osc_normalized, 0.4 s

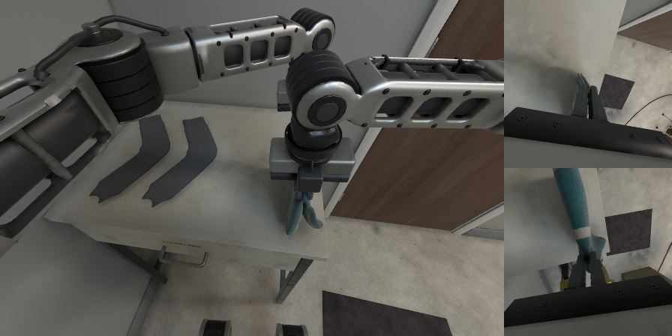R 334 -82 280, 9 -13 -99, -9 -99 12, 9. L 520 -99 282, 10 -14 -99, -9 -99 13, 5. Base. Head 3 49. Camera 118 3 589, 66 3 -75, 5 -100 0

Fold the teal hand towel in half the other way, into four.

[0.022, 0.191, -0.099, -0.061, 0.004, -0.003, 0.92, 0.020, 0.188, -0.101, -0.055, 0.019, -0.001, 0.88, 0.000, 0.000, 0.000, 0.000, 0.000]
